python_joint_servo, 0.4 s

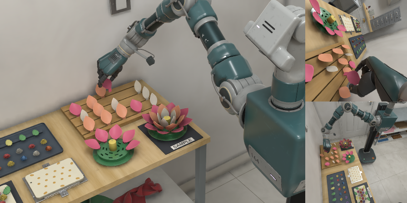R joints 3 122 -75 76 46 43 31, 277 -737 128, 20 -43 -88, 92 39 2, 27, tips 15 18 124, 15 75 126, 6 45 64, -10 41 57, -22 41 52. Torso joints 662. Base. Camera 659 681 1035, -30 -76 -57, -91 40 -5
arm.servo_j([0.048, 2.122, -1.310, 1.327, 0.796, 0.750, 0.536])
arm.gripper.move(0.027)
arm.move_thumb(0.015, 0.018, 0.124)
arm.move_index(0.015, 0.075, 0.126)
arm.move_middle(0.006, 0.045, 0.064)
arm.move_ring(-0.010, 0.041, 0.057)
arm.move_little(-0.022, 0.041, 0.052)
torso.move(0.662)
base.move(0.000, 0.000, 0.000)

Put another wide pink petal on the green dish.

arm.servo_j([0.073, 2.072, -1.274, 1.250, 0.528, 1.124, 0.282])
arm.gripper.move(0.011)
arm.move_thumb(0.015, 0.026, 0.123)
arm.move_index(0.016, 0.067, 0.125)
arm.move_ring(-0.010, 0.041, 0.058)
